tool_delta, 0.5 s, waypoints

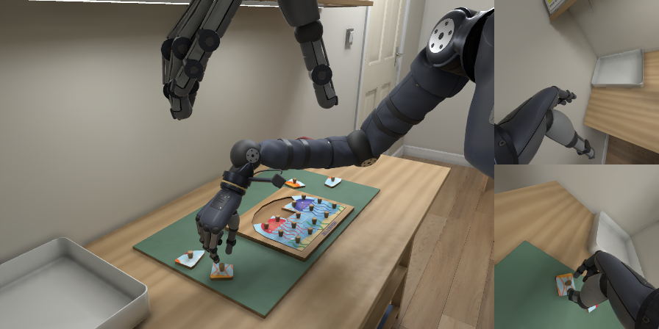R -58 484 682, 0 100 1, -63 1 -78, 13, tips 15 28 124, 15 67 126, 6 44 74, -10 40 66, -21 39 59. L 7 61 300, 0 100 0, 99 0 12, 96, tips 15 12 123, 21 -106 124, 4 -106 125, -13 -107 122, -28 -104 102. Base. Camera 543, 0 37 93, 100 1 0

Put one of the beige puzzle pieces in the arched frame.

R501505508500500497501t500500500i500500500m500500499r500500500l500500500 L500500500 B500500500
